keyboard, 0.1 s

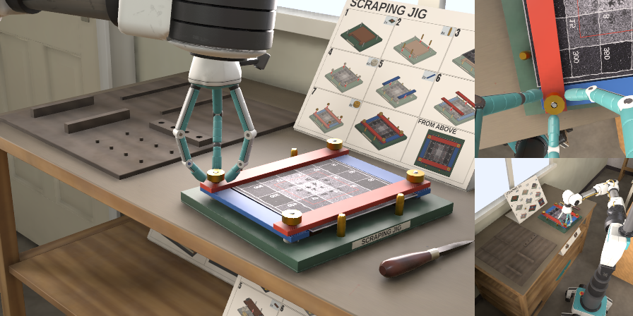R -34 444 1097, 0 100 0, -3 0 -100, 34, tips 0 -23 199, 20 11 199, -20 11 199. Base. Camera 508, 0 36 93, 100 0 0

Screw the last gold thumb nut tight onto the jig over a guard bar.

> x5 thumb 0 3 0 index -2 -2 0 middle 4 -2 0
